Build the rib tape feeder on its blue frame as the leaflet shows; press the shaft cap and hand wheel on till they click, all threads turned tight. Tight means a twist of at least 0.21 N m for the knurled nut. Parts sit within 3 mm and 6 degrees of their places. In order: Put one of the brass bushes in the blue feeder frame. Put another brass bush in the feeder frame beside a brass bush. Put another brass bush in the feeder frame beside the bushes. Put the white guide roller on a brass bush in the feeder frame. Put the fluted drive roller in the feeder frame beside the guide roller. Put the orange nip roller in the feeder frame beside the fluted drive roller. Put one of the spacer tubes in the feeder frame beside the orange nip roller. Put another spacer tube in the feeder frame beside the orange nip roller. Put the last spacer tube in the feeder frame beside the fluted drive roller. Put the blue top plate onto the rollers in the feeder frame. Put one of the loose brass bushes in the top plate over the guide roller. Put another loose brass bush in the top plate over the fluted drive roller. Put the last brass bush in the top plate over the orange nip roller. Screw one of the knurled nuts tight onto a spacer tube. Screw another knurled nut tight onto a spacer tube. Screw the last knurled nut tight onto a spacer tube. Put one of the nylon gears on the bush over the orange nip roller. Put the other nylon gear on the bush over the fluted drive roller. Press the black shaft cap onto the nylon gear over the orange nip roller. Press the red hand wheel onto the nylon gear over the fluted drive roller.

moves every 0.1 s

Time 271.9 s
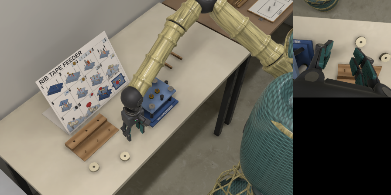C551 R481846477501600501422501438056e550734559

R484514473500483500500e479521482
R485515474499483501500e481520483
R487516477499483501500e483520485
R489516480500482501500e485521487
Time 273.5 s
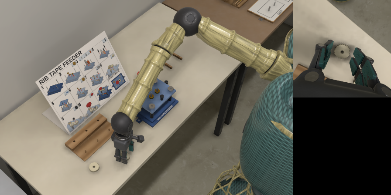C551 R473864462501600501463501407057e536753549

R501508500
R501505499
hold
hold
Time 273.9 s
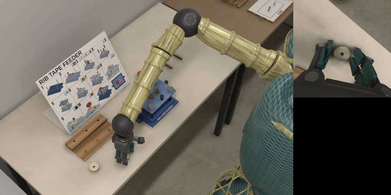C551 R473866462501600501463501407057e536754548

hold
R500500500500500500471
hold
R500500500
hold
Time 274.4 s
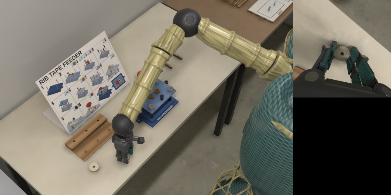C551 R473866462501600501463501407038e536754548

R500498500500499500500
R500492501500497500500
R501484503500495500500
R506476511500491500500e510491516
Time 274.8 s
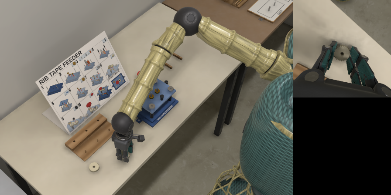C551 R473864462501600501466501406038e537752549

R510471520500488500500e515489526
R514471530500488499500e520486532
R518473536500488499500e524485536
R520476539500488499500e527488539
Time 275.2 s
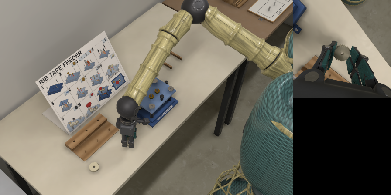C551 R478852472501600501483501401038e545747563

R520477541500488500500e529490539
R520479541500487499500e530492538
R520480542500487499500e531493537
R520482542501488499500e532495536
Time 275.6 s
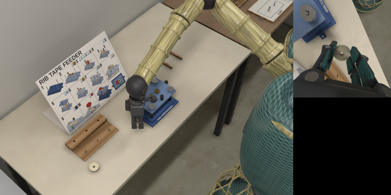C551 R487841492501600500504500400038e559743580

R521483543501488500500e534496536
R522484543501487500500e536498535
R521485544500487499500e537499534
R521487544500488499500e537501532
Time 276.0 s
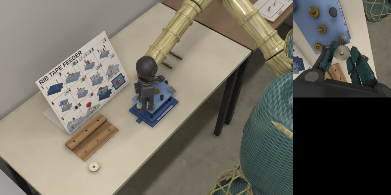C551 R496835509500600500521500402038e574742596

R521487544501488499500e538503531
R522489544501487499500e539505530
R521492542501488500500e537506527
R517500533501489500500e528508521
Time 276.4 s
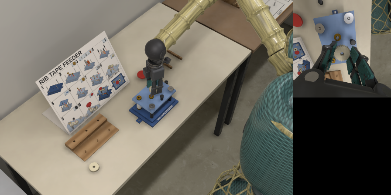C551 R506829530501600500541500409038e591744609

R511507522501490499500
R505511511
R501510503
R500505500500500500500
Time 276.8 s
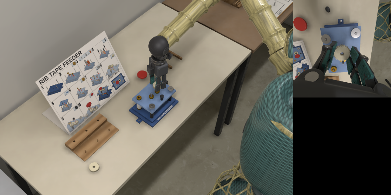C551 R509833536502600501549500413038e595746613

hold
hold
R500500499
hold
hold
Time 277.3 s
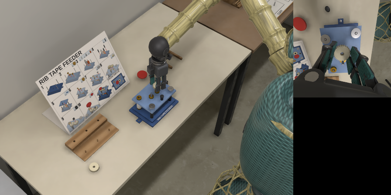C551 R509833536501600501549500413038e595747613

R499501499
R499503499500499500500
R499505499
R499505499
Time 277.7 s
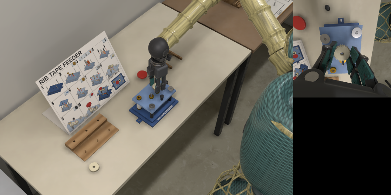C551 R509835536501600501550500413038e595747613

R499505499
R500506499
R500506500
R500506500e499506502
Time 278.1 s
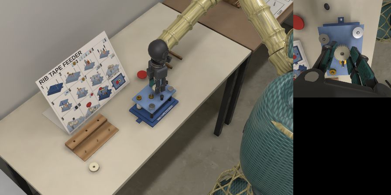C551 R508837536501600501550500413038e594748613

R500505500
R500505500
R500505500
R501506499
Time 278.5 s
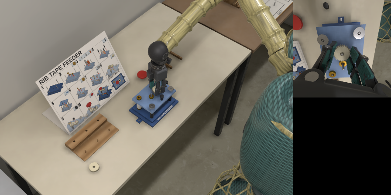C551 R508840536501600501550500413038e593750613

R500504499
hold
R500502500
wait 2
R500501500500500500510
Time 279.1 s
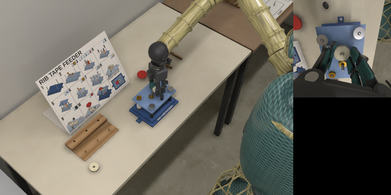C551 R508840536501600501550500413038e593750613

hold
R500500500
R500497499
R499490499
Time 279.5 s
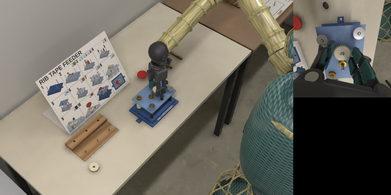C551 R509840536501600501550500413048e593750613

R498485498500499500500
R493482491500494500500e494495495
R486483482500489500500e483497489
R476491470500485500500e470498481
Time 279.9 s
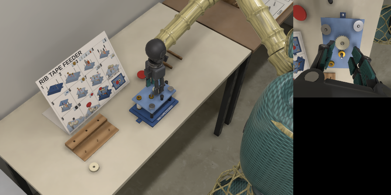C551 R504833530501600501560500420048e591747611

R470500462500483500500e460502475
R468505458500482500500e456506472
R468507459500482500500e457508470
R468508459500482501500e459509469
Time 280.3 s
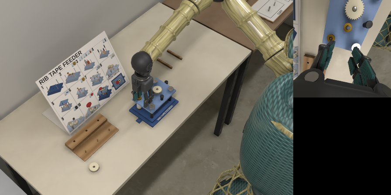C551 R490835513502600501579499439048e572749598

R468510459500482501500e461511469
R468510459500482501500e462513468
R468511459499482501500e463514466
R467511459499482501500e465515465
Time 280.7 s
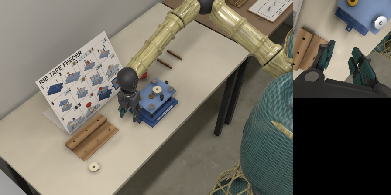C551 R476839495502600501593499462048e555754584

R467511459500483501500e466517463
R468512459500482501500e468517462
R468513460500482501500e470518461
R468513460500482501500e472519460
